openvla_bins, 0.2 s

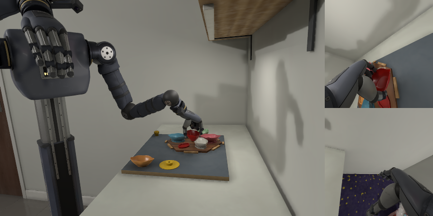R -224 -78 449, 6 98 18, 63 10 -77, 96, tips 15 -12 123, 21 106 124, 4 106 125, -13 107 122, -28 104 102. L 148 131 996, 3 92 38, -98 9 -16, 31, tips 15 -14 124, 15 -76 125, 6 -45 63, -10 -42 56, -22 -42 51. Base. Camera 1250, -6 -98 -19

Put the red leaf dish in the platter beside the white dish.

128 128 128 128 128 128 255 128 128 128 128 128 128 128 128 128 128 128 128 128 128 128 117 126 145 132 188 138 42 128 128 128 128 128 128 128 128 128 128 128 128 128 128 128 128 128 128
